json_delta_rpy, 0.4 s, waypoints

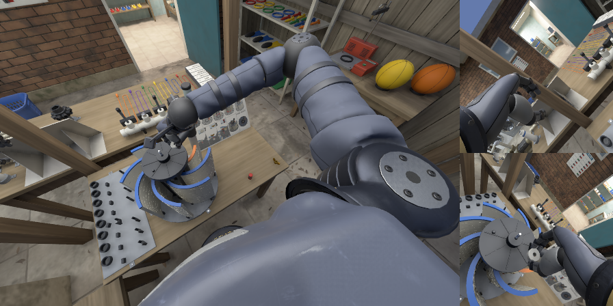R 498 -25 1114, 0 0 -100, 92 39 0, 24, tips 15 27 124, 24 65 125, 6 65 124, -10 43 56, -22 42 51. L 710 463 1154, 50 9 -86, -84 29 -46, 34, tips 15 -22 124, 23 -71 125, 6 -71 126, -10 -40 66, -22 -39 60. Base. Head -30 58. Camera 110 -35 1575, 46 -27 -85, -51 -86 0

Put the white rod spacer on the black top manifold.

{"right": {"position": {"x": 18.3, "y": 61.5, "z": 24.3}, "rotation": {"roll": 0.1, "pitch": -0.1, "yaw": 8.3}, "grip": 0.10, "thumb": {"thumb_x": 1.4, "thumb_y": 13.1, "thumb_z": -3.4}, "index": {"index_x": -0.8, "index_y": -7.4, "index_z": -1.7}, "middle": {"middle_x": -0.1, "middle_y": -4.8, "middle_z": -1.8}, "ring": {"ring_x": -0.2, "ring_y": 0.3, "ring_z": -0.4}, "little": {"little_x": 0.4, "little_y": 0.0, "little_z": 0.0}}, "left": {"position": {"x": 0.1, "y": 0.2, "z": -0.2}, "thumb": {"thumb_x": 0.0, "thumb_y": 0.1, "thumb_z": -0.1}, "index": {"index_x": 0.0, "index_y": -0.3, "index_z": -0.2}, "middle": {"middle_x": 0.0, "middle_y": 0.6, "middle_z": -0.1}, "ring": {"ring_x": 0.0, "ring_y": 0.1, "ring_z": -0.1}, "little": {"little_x": 0.5, "little_y": 0.0, "little_z": -0.2}}}
